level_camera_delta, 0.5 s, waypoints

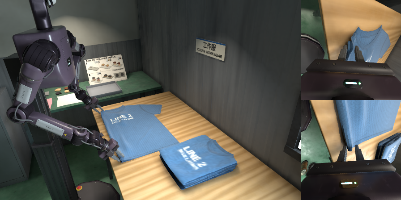R -223 805 929, 53 82 22, 76 -58 31, 24. L -459 805 1500, 53 82 22, 76 -57 32, 24. Base. Camera 842, -3 44 90, 100 6 0

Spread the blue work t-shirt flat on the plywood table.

R488464497500500500521 L489465497500501501522
